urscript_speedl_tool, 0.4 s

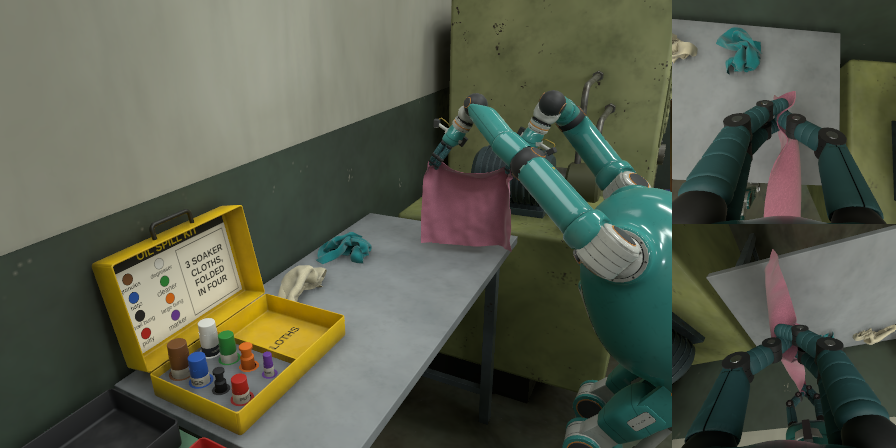R 522 481 1585, -35 91 23, -65 -6 -76, 0, tips 0 1 143, 12 -2 145, -12 5 147. L 307 478 1716, -46 84 29, 52 -1 85, 0, tips 0 -2 142, 12 -3 148, -12 -4 148. Base. Camera 1643, -2 37 93, 100 6 0

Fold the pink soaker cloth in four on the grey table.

speedl(in_tool([0.001, 0.001, 0.000, 0.00, 0.00, 0.02]), a=5) # right
rq_move(255) # right
set_thumb([0.000, 0.000, 0.000]) # right
set_index([0.000, 0.000, 0.000]) # right
set_middle([0.000, 0.000, 0.000]) # right
speedl(in_tool([-0.002, 0.004, -0.001, -0.01, 0.01, 0.02]), a=5) # left
rq_move(255) # left
set_thumb([0.000, 0.000, 0.000]) # left
set_index([0.000, 0.000, 0.000]) # left
set_middle([0.000, 0.000, 0.000]) # left
set_base([0.000, 0.000, 0.000])
